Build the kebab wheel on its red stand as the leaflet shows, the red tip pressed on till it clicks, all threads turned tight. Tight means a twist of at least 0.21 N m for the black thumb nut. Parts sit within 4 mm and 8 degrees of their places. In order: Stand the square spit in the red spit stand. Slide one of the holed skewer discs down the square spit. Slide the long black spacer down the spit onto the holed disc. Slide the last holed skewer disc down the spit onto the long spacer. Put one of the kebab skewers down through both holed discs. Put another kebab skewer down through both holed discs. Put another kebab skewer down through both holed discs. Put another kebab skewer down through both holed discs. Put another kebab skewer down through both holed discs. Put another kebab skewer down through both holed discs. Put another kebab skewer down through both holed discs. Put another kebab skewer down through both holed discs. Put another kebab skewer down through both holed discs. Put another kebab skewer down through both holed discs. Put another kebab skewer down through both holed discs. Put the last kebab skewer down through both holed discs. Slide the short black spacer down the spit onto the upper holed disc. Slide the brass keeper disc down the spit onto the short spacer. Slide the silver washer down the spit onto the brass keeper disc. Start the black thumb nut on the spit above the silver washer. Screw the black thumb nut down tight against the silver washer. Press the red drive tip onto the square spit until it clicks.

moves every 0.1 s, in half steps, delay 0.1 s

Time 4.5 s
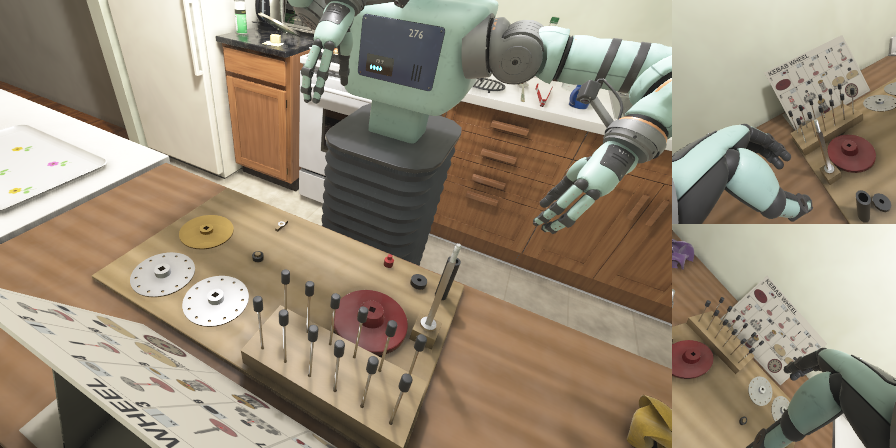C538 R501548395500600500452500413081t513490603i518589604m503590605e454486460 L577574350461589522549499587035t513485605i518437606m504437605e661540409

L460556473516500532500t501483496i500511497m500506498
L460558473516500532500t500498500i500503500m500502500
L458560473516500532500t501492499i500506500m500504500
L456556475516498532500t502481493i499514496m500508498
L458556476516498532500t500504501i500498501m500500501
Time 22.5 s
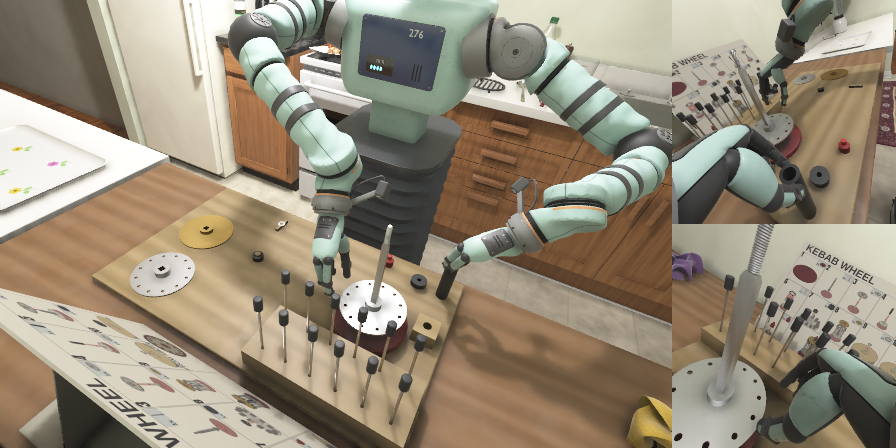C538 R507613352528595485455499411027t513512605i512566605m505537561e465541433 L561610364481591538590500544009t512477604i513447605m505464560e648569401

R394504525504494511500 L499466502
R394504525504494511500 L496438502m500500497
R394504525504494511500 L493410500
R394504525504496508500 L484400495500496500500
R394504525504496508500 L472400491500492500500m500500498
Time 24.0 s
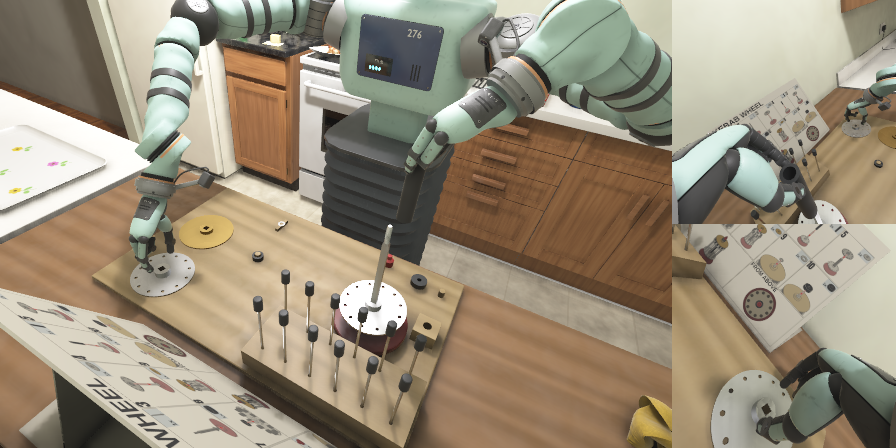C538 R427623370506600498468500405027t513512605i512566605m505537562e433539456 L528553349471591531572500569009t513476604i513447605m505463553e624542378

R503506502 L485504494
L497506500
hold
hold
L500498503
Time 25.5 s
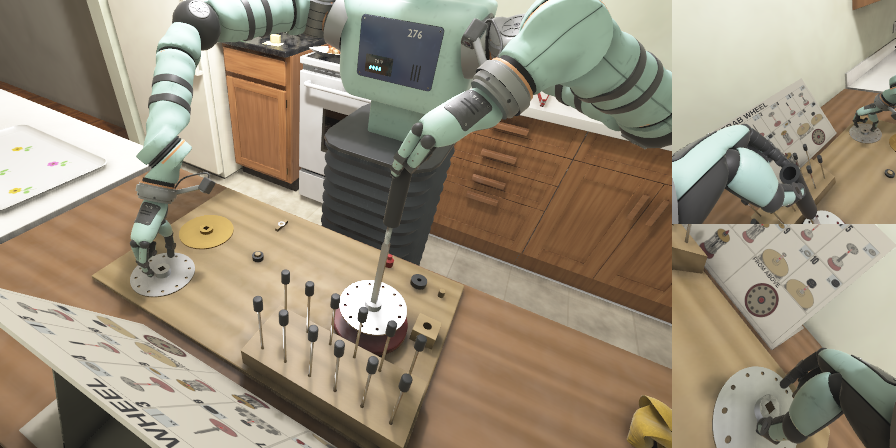C538 R428624370505600498467500405027t513512605i512566605m505537562e434541456 L525555347469590529569501572009t513476604i513447605m505463553e620542376

Rt500486501i503514501m499509527
Rt500481499i505519499m498533539
Rt500483497i504515498m499550531
Ri503509498m500538515
Rt500495499m500525502
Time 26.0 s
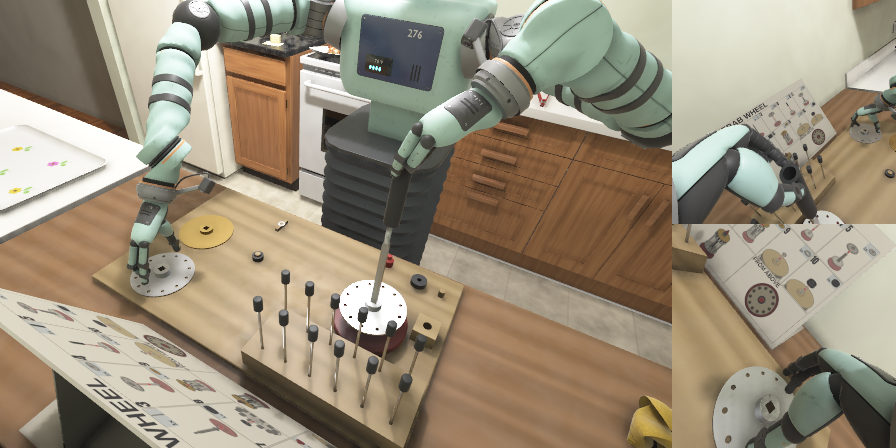C538 R428625370505600498467500405075t513493604i517587605m504574605e434541456 L525555347469590529569501572009t513476604i513447605m505463553e620542376

hold
Rt500499500i500501500m500506500
hold
hold
Rt500509501i500492501m500495500 L498498503498500499500
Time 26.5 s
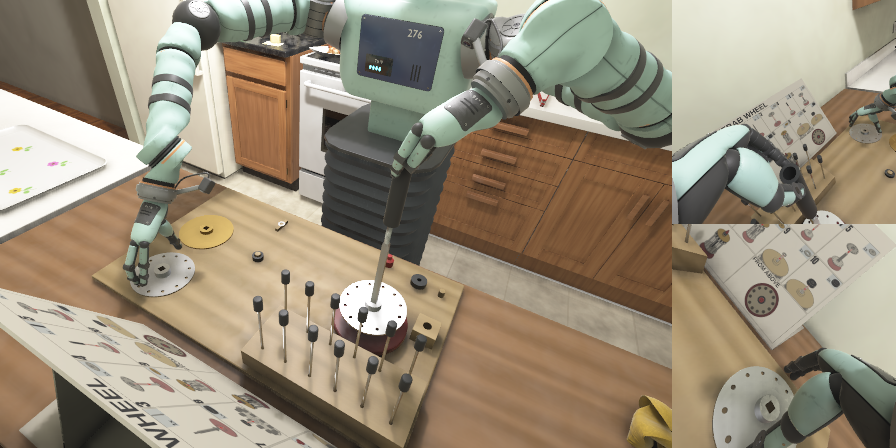C538 R428625370505600498467500405081t513489603i518590604m504590605e434541456 L525555347469590529569501572009t513476604i513447605m505463553e620542376

Rt500514501i500488501m500489500 L496502502497500498500
Rt500515501i500488501m500488500 L498508503
Rt500512500i500488500m500488500 L500512503t502491498i501510497
Rt500511500i500488500m500488500 L500508503
Rt500506500m500489500 L500500503
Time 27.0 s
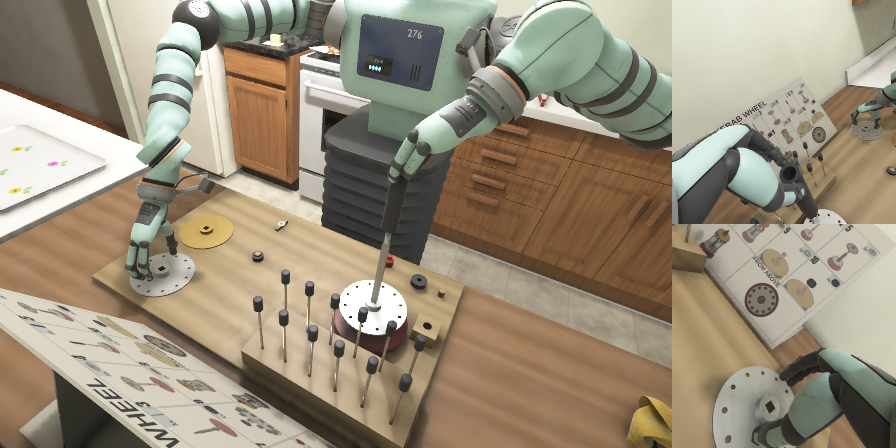C538 R428625370505600498467500405055t513507605i518573606m504575605e434541456 L525557347470591528569501572009t513476604i513447605m505463553e620543376

Rt500505500m500495500
Rt500501500i500499500m499500500
Rt500505500i500497500m500499500 L500500503
Rt500499500i500499500m500499500 L500522503
Rt500504500i500496500m500497500 L500546503e498538503
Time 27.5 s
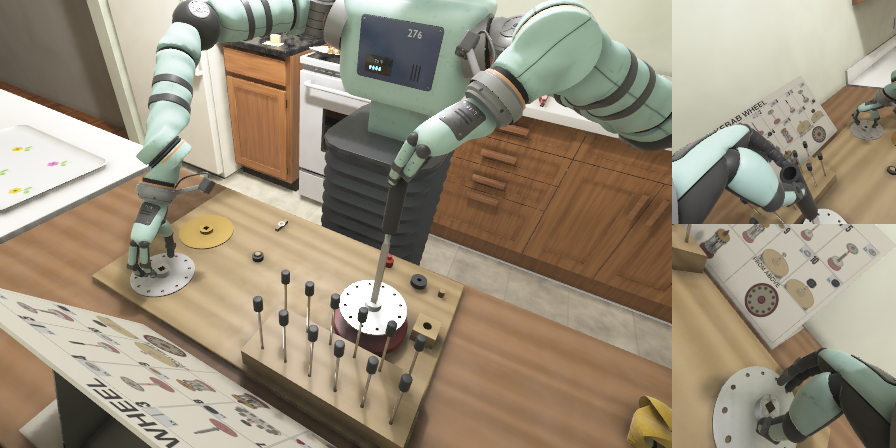C538 R428624370505600498467500405041t513514605i518565605m503568605e434541456 L525558347470591528569501572009t514476604i513447605m505463553e620544376

Rt500499500i500501500 L500564503e502546507
Ri500501500 L500576503
L500580503
L500580503497500500500
L500578503
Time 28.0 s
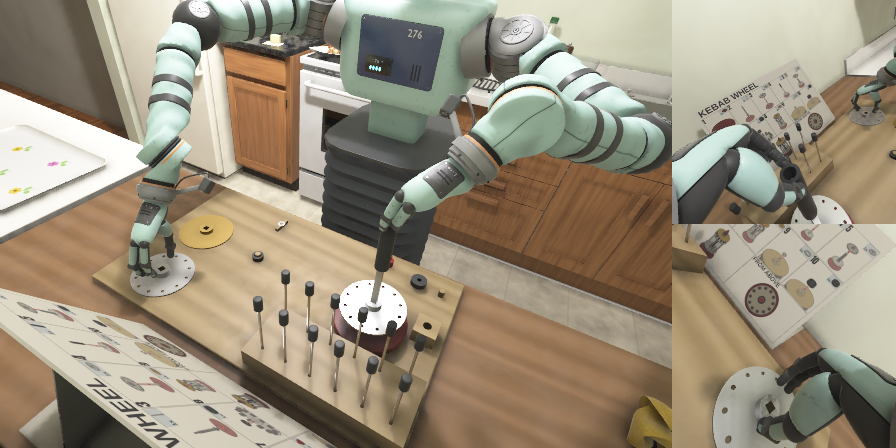C538 R428625370505600498467500405040t513513605i518565605m503566605e434541456 L525578347470591528569501572009t514476604i513447605m505463553e621554378

L500576503
L502562501
L500542503
L500520503
hold
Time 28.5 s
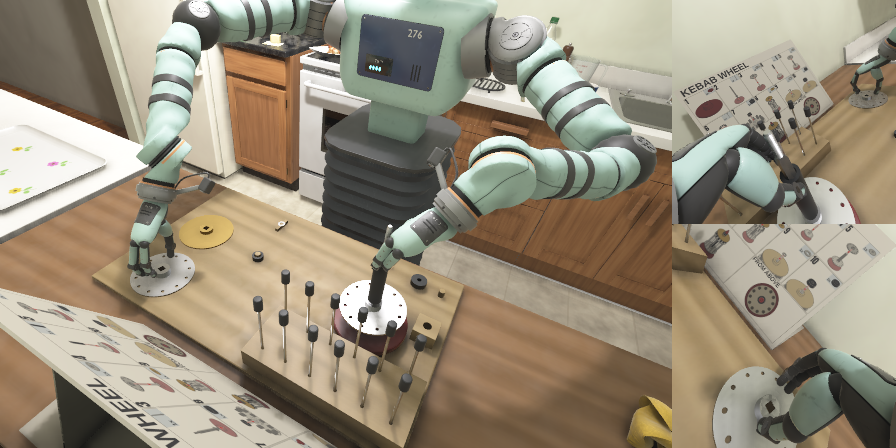C538 R428624370505600498467500405040t513513605i518565605m503566605e434541456 L525595347470591527569502572009t514476604i513447605m505463553e622565382

hold
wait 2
Lt500491498
L499496502
hold
hold
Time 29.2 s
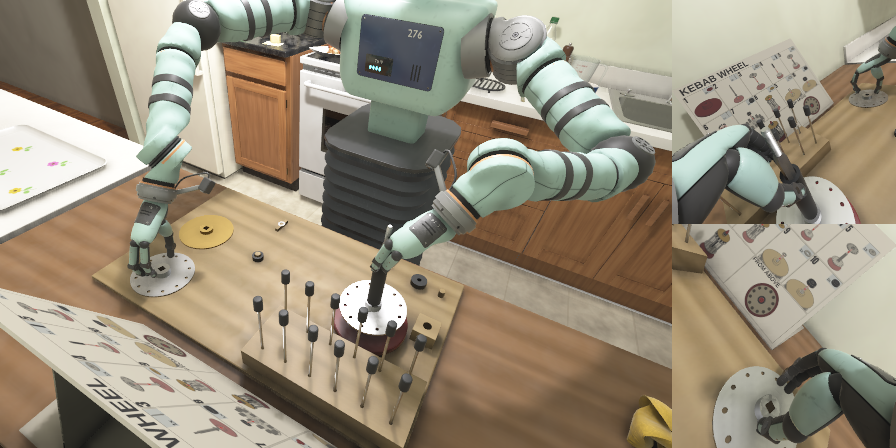C538 R428625370505600498467500405040t513513605i518565605m503566605e434541456 L525596347470591527569502572009t513477604i513447605m505463553e622565382

hold
R501510506502498501500t500505500i500495500m500495500 Lt500495499i500505499
R501520506 Lt501500500i500501500
R502518504t500505500i500495500m500495500 Lt500501500i500499500
R502512504t500505500i500494500m500495500 Lt500502500i500499500
R502506504t500504500i500495500m500495500 Lt500502500i500498500
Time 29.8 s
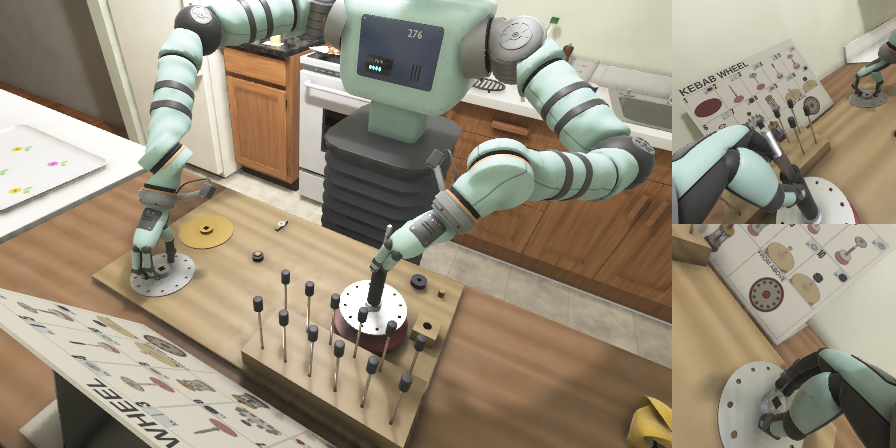C538 R428628370505600499468500405031t513517605i518561605m503561605e434544455 L525596347470591527569502572011t513478605i513446606m505463553e622565382

Rt500504500i500494500m500495500 Lt500503500i500497500
Rt500505500i500500499m500495500 L503486500t500508500i500491500m500500502
Rt500501500i500498500m500499500 L510476493i500491500m500500505
Rt500505499i500495499m500499499 L529474482507496508500i500493500
Rt501509497i500492498m500497498 L549482472514492518500m500500505
